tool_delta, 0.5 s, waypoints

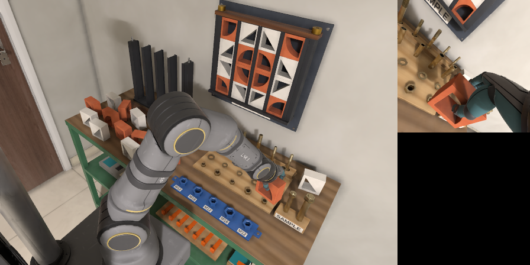R 264 656 551, 11 99 2, 79 -10 61, 22, tips 13 23 104, 17 54 105, 4 60 105. Base. Camera 1599, 3 63 78, 100 -4 0

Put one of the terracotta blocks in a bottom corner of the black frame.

R620527413497501490485t501508499i500493499m500498500
